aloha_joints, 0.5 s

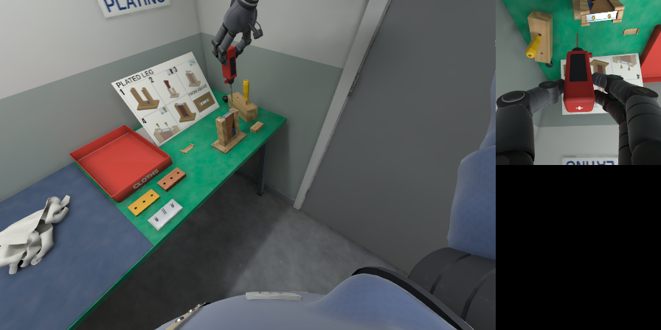R joints 124 35 -108 100 -61 13 37, 879 -89 358, 39 29 -88, -55 83 3, 36, tips 0 -29 176, 15 28 178, -15 31 178. Torso joints 607. Base. Camera 133 -19 619, 64 -12 -76, -18 -98 0
[2.156, 0.617, -1.889, 1.746, -1.062, 0.218, 0.648, 0.24, 0.000, -0.029, 0.176, 0.015, 0.028, 0.178, -0.015, 0.031, 0.178, 0.607, 0.000, 0.000, 0.000]

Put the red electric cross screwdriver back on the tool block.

[2.084, 0.540, -1.936, 1.506, -1.038, 0.199, 0.632, 0.14, 0.000, -0.009, 0.170, 0.015, 0.014, 0.174, -0.015, 0.014, 0.174, 0.609, 0.000, 0.000, 0.000]
